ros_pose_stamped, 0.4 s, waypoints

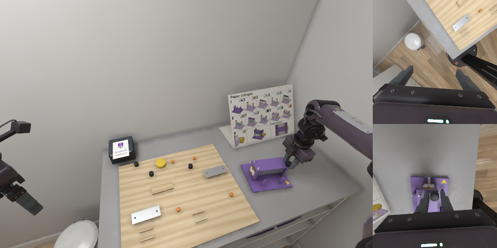R 445 -611 115, 0 0 -100, -100 5 0, 28. L 453 270 351, 0 0 -100, -71 -70 0, 110. Base. Camera 137 -29 740, 73 -25 -64, -32 -95 0
right_pose: {position: {x: 0.4455, y: -0.6112, z: 0.1149}, orientation: {x: -0.687, y: 0.726, z: 0.002, w: 0.000}}
right_gripper: {position: 0.0278}
left_pose: {position: {x: 0.4529, y: 0.2699, z: 0.3512}, orientation: {x: 0.922, y: -0.388, z: -0.002, w: 0.002}}
left_gripper: {position: 0.1100}
base: {forward: 0.0000, left: 0.0000, turn_left: 0.000}

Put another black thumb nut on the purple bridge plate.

right_pose: {position: {x: 0.4460, y: -0.6117, z: 0.1425}, orientation: {x: -0.736, y: 0.678, z: -0.001, w: -0.002}}
left_pose: {position: {x: 0.4528, y: 0.2701, z: 0.3511}, orientation: {x: 0.922, y: -0.387, z: -0.002, w: 0.001}}
base: {forward: -0.0001, left: -0.0003, turn_left: 0.000}
